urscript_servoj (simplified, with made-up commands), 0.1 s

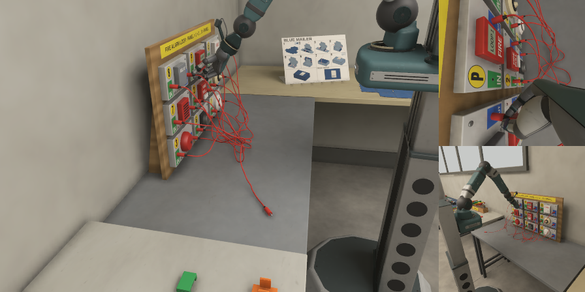R joints -13 38 108 -5 139, 684 152 1129, 75 57 -33, 3 -53 -85, 0, tips 14 37 123, 16 57 125, 7 43 68. Torso joints 835. Base. Camera 154 1236 1442, 34 -83 -45, -93 -36 -4
servoj([-0.2218, 0.6631, 1.8880, -0.0941, 2.4299])
rq_move(255)
set_thumb([0.014, 0.037, 0.123])
set_index([0.016, 0.057, 0.125])
set_middle([0.007, 0.043, 0.068])
set_torso([0.835])
set_base([0.000, 0.000, 0.0000])

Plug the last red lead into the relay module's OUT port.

servoj([-0.2228, 0.6633, 1.8886, -0.0950, 2.4301])
rq_move(238)
set_thumb([0.014, 0.031, 0.124])
set_index([0.015, 0.064, 0.125])
set_middle([0.006, 0.043, 0.068])
set_base([0.000, 0.000, 0.0002])
